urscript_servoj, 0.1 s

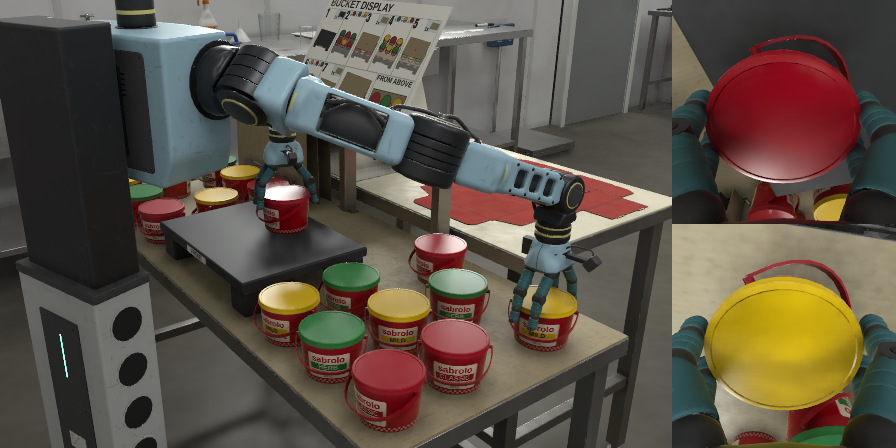R joints 42 70 -60 59 -95 68 -4, 429 -581 66, 0 0 -100, -99 17 0, 112, tips 19 -67 131, 19 67 131, -19 67 131, -19 -67 131. L joints 64 21 -80 98 66 -92 38, 424 24 148, 0 0 -100, -81 58 0, 107, tips 19 60 132, 19 -63 132, -19 -63 132, -19 60 132. Torso joints 711. Base. Camera -692 -965 675, 74 56 -37, 60 -80 -1
servoj([0.7335, 1.2156, -1.0502, 1.0276, -1.6563, 1.1920, -0.0751]) # right
rq_move(0) # right
set_thumb([0.019, -0.067, 0.131]) # right
set_index([0.019, 0.067, 0.131]) # right
set_middle([-0.019, 0.067, 0.131]) # right
set_ring([-0.019, -0.067, 0.131]) # right
servoj([1.1114, 0.3737, -1.3982, 1.7034, 1.1465, -1.6142, 0.6580]) # left
rq_move(11) # left
set_thumb([0.019, 0.060, 0.132]) # left
set_index([0.019, -0.063, 0.132]) # left
set_middle([-0.019, -0.063, 0.132]) # left
set_ring([-0.019, 0.060, 0.132]) # left
set_torso([0.711])
set_base([0.000, 0.000, 0.0000])

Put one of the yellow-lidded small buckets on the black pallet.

servoj([0.7347, 1.2115, -1.0509, 1.0216, -1.6574, 1.1930, -0.0776]) # right
rq_move(39) # right
set_thumb([0.019, -0.052, 0.135]) # right
set_index([0.019, 0.044, 0.136]) # right
set_middle([-0.019, 0.044, 0.136]) # right
set_ring([-0.019, -0.044, 0.136]) # right
servoj([1.1091, 0.3740, -1.3983, 1.6988, 1.1490, -1.6134, 0.6537]) # left
rq_move(45) # left
set_thumb([0.018, 0.040, 0.135]) # left
set_index([0.020, -0.029, 0.135]) # left
set_middle([-0.017, -0.029, 0.135]) # left
set_ring([-0.017, 0.029, 0.134]) # left
set_base([0.000, 0.000, 0.0002])
